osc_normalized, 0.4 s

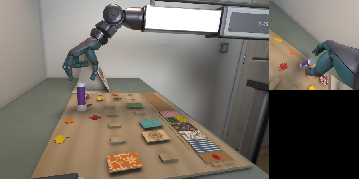R 850 -195 996, 0 2 -100, 99 -10 -1, 55, tips 15 12 122, 24 83 123, 6 82 123, -9 31 78, -18 32 70. Base. Camera 880 365 1100, -37 -89 -26, -93 36 5

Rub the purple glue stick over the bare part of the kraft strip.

[0.019, -0.026, -0.007, -0.002, -0.001, -0.015, -0.19, 0.000, 0.000, 0.000, 0.000, 0.000, 0.000, 0.000, 0.000, 0.000, 0.000, 0.000, 0.000, 0.000, 0.000, 0.000, 0.000, 0.000, 0.000]
